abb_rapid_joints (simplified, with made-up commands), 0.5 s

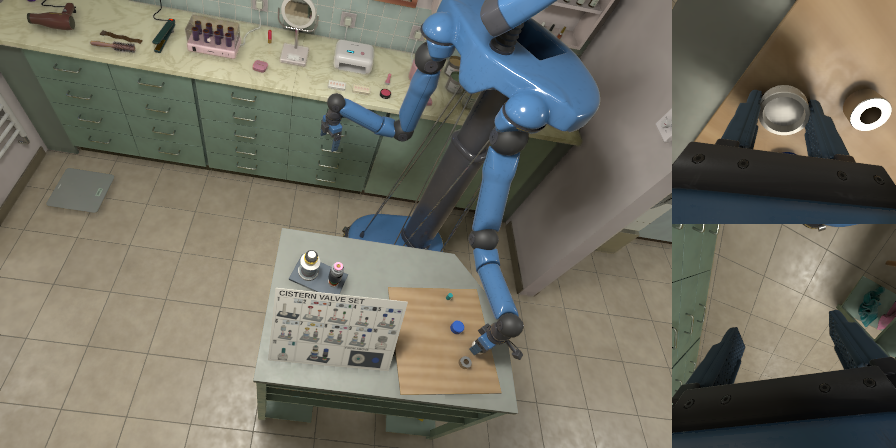R joints 34 -6 118 0 -113 -34, 335 -389 897, 0 0 -100, 0 100 0, 94. L joints 64 27 70 0 -98 -151, 309 681 874, 0 0 -100, 100 5 0, 49. Torso joints 732. Base. Camera 1170 714 2287, -38 -41 -83, -86 49 15
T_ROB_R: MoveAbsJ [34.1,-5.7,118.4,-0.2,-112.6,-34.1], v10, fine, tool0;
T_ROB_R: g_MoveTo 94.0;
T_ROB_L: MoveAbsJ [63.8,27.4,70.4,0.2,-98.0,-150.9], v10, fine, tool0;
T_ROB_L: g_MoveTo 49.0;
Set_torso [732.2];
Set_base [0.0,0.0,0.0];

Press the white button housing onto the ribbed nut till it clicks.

T_ROB_R: MoveAbsJ [34.2,-5.7,118.4,-0.2,-112.6,-34.1], v10, fine, tool0;
T_ROB_L: MoveAbsJ [60.0,22.1,88.6,0.1,-106.5,-147.6], v150, fine, tool0;
T_ROB_L: g_MoveTo 39.3;
Set_base [-0.1,0.0,0.0];
